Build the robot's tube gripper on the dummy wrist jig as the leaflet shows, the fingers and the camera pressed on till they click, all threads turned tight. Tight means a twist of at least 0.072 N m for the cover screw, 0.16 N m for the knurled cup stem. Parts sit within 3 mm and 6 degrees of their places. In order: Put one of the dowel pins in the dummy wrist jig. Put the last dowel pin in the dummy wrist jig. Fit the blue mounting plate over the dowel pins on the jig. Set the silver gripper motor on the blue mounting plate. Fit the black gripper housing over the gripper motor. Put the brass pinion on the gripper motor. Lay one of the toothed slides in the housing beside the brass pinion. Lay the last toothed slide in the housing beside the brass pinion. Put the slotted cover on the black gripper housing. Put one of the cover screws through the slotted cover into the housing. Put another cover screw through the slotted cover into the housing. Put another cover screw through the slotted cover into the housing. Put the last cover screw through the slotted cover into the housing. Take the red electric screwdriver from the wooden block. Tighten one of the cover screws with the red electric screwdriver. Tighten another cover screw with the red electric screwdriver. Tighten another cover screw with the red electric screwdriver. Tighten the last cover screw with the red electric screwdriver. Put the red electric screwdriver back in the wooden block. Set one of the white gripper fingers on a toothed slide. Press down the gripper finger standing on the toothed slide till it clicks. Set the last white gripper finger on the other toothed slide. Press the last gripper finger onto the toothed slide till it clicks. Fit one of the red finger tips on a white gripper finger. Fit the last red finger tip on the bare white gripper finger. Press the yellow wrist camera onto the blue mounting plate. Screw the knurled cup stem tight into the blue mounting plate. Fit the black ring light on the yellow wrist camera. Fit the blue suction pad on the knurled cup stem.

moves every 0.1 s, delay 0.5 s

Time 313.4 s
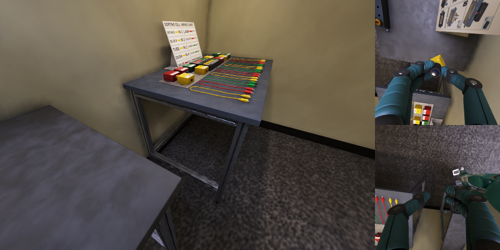C537 R582491284500600500468500405028t500477646i512522647m488522647e633445231 L399483300501600500408501539010t500513644i512486646m488486646e369433232 E500538

L507505495
hold
hold
hold
hold
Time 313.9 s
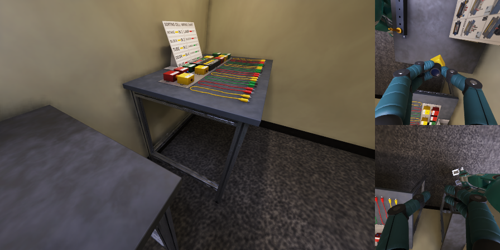C537 R581491284500600500468500405028t500477646i512522647m488522647e633445231 L416480286500600500408500539010t500513644i512486646m488486646e369431229 E500538

B499500500
B495504504
B488510510
L498500498501500500500 B479516517
B470521523
B463526528
B458530532
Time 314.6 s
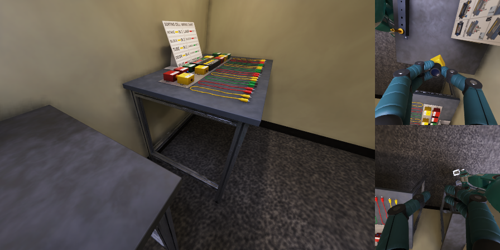C537 R581491284500600500468500405028t500477646i512522647m488522647e633445231 L417481285500600499408501539010t500513644i512486646m488486646e369431229 E500538

B455532534
B455532535
B456531534
B458529532
B463526528
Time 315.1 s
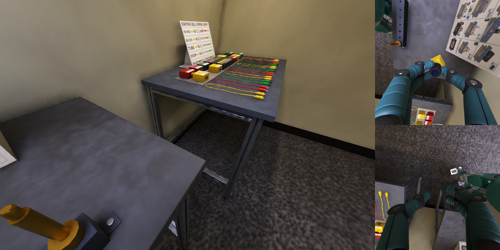C537 R581491284500600500468500405028t500477646i512522647m488522647e633445231 L417481285500600500408500539010t500513644i512486646m488486646e369431228 E500538

Lt500475486i500522489m500522489 B470522524
B478516518
B486510511
B494504505
B498503503
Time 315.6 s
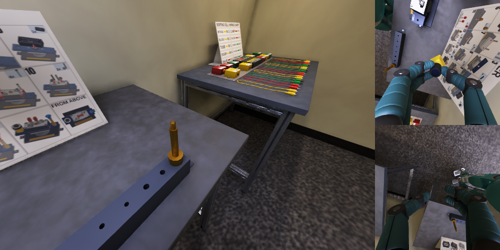C537 R581490284500600500468500405028t500477646i512522647m488522647e634445231 L417481285500600500408500539010t500513644i512486646m488486646e369432229 E500538

B496507505
B491513509
B486519514
B483524518
B480527521
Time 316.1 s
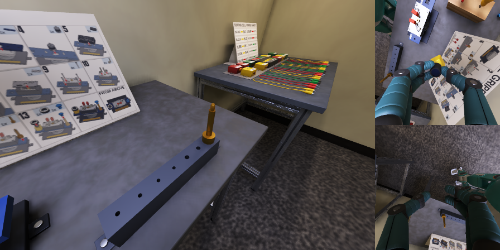C537 R581490284501600500468501405028t500477646i512522647m488522647e634445231 L417481285500600500408500539010t500514644i512486646m488486646e369432229 E500538

B478530523
B477532524
B476534526
B474535527
B474535527
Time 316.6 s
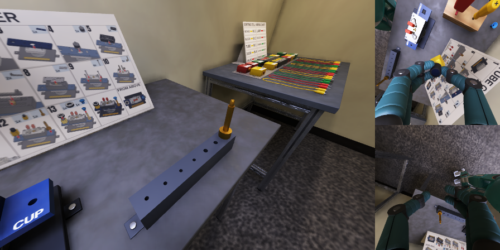C537 R581490284500600500468500405028t500477646i512522647m488522647e633445231 L417481285500600500408500539010t500514644i512486646m488486646e369432229 E500538

B475534526
B477532524
B479529522
B482525520
B484522517
